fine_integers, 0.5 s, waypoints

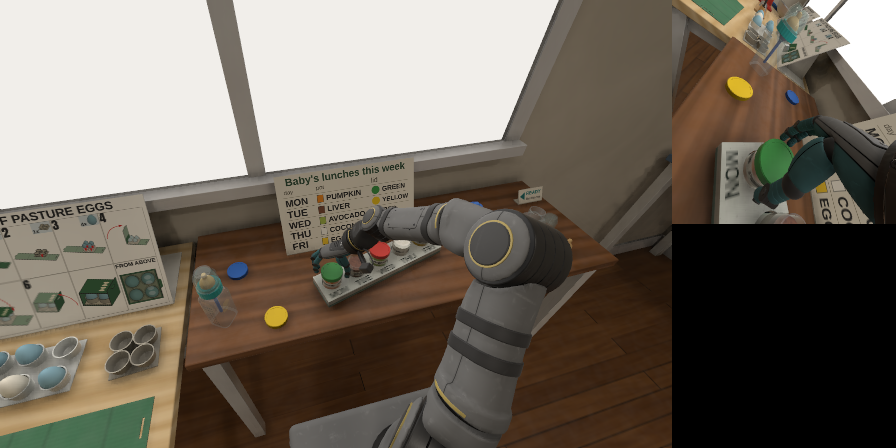R 494 35 71, 1 0 -100, 49 87 0, 68, tips 13 -1 104, 21 79 105, 5 80 105. Base. Camera 20 139 698, 71 -17 -69, -24 -97 0
49429,3525,7142,7968,30302,45,6797,1337,-110,10395,2057,7876,10509,532,8017,10477,0,0,0

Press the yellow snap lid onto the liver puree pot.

47628,7323,9265,8039,30332,1,6923,1293,-184,10392,1970,7975,10510,531,8049,10528,-7,48,0
